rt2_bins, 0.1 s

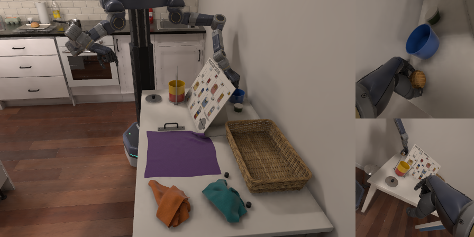R 399 -341 1101, 8 19 -98, 42 89 21, 38, tips 15 10 124, 15 84 126, 6 44 74, -10 40 66, -21 39 59. L 540 410 859, -6 17 -98, -95 -33 0, 33, tips 15 -14 124, 15 -79 125, 6 -44 71, -10 -40 63, -21 -39 56. Base. Camera 1719 -556 1604, -75 36 -55, 43 90 0

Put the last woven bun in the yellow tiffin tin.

0 128 128 128 128 128 128 154 128 128 128 128 128 128 128 128 128 128 128 128 128 128 128 128 128 128 128 128 128 210 128 128 128 128 128 128 128 128 127 128 128 127 129 127 127 128 128 128
